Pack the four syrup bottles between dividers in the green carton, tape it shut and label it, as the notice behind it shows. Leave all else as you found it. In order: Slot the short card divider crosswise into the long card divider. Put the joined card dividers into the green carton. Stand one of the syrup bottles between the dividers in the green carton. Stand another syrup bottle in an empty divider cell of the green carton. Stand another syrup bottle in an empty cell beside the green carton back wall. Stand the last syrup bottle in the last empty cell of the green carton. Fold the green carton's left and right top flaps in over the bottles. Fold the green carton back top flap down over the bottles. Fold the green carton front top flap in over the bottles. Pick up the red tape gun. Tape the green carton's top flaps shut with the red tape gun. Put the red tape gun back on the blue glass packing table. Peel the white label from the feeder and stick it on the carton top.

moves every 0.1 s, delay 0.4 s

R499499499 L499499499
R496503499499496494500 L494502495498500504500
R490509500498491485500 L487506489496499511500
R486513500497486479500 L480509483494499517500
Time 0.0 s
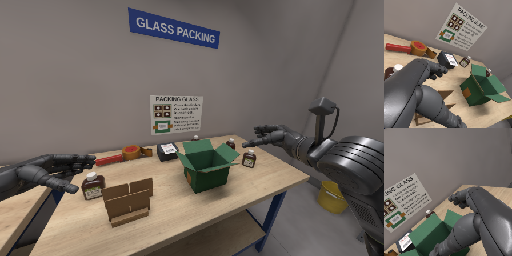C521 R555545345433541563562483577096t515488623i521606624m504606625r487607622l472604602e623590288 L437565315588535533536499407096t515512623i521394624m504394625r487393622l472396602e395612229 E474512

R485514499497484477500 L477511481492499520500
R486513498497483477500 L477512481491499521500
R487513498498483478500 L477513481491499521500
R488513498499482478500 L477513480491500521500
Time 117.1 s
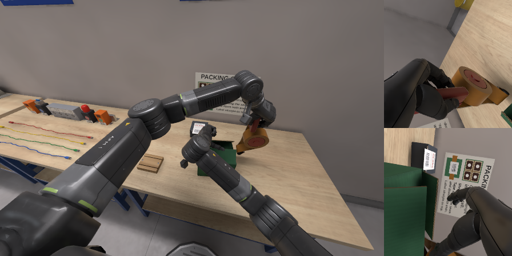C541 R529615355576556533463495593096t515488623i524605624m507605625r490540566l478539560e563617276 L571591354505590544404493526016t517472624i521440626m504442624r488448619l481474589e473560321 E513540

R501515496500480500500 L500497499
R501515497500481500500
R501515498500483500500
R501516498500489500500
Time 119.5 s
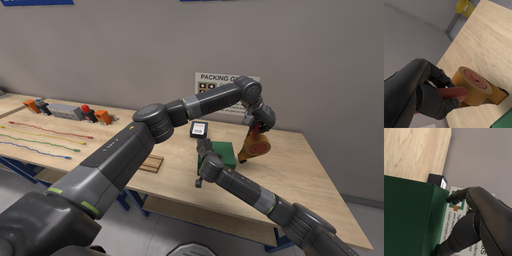C541 R527633356556556561429493570096t515488623i524600626m507605625r490540566l478539560e584617271 L572595352504594534403496524016t517472624i521440626m504443624r487448619l481474589e475563320 E513540

R501505498498501499500 L481504501500500500500
Rt509502501 L479505501500500504500
L484503500500501508500
L491501498501501512500
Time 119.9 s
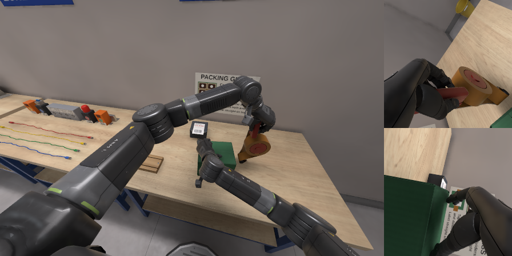C541 R527633356555556561429493570096t515488623i524599626m507605625r490540566l478539560e584617271 L572595352505594534403496524016t517472624i521440626m504442624r487448619l481474589e475563320 E513540

Ri503493501 L495500498501500514500
Rt507502501 L496499499501500511500
Ri503493501
Ri503493501 Lt497463482i499531486m501508497
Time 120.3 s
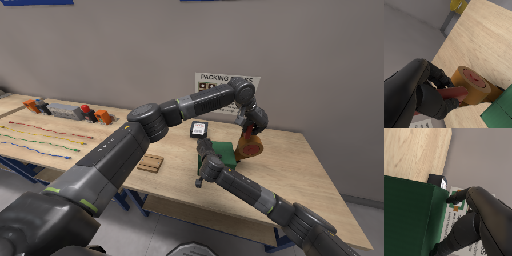C541 R527633356556556561429494570096t516488623i523598626m507605625r490540566l478539560e584617271 L565598352498594534404489525016t517471624i521439626m504442624r488448618l481475588e471564322 E513540

Rt506501500
Rt506501500
Rt505501500i502491502 L495496500500499504500t496463482
Ri502492502 L495490500500499502500
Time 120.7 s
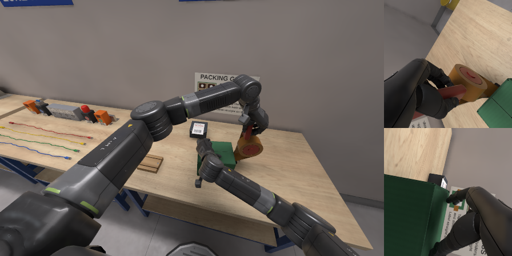C541 R526633356555557561429494570096t517490624i524599626m507605625r490540566l478539560e583617271 L564598352491593535405482525016t518469624i521436626m504440625r487448618l481475588e474561321 E513540

Ri502491502 L495484500500499501500
Rt505501501i503492502 L496482500
L497481500
Ri503493501 L498481499
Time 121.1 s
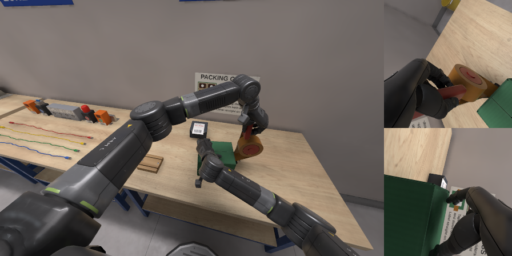C541 R527633356556557561429494570096t516489623i523599626m507605625r490540566l478539560e583617271 L564597352492594534405483525016t518469624i520436626m504440625r487448618l481475588e474561321 E513540

L498481499501500503500e505484497
Ri503494501 L497481500501500502500
Ri503494501 L496481500500500499500
Rt505501500 L495480500499500495500
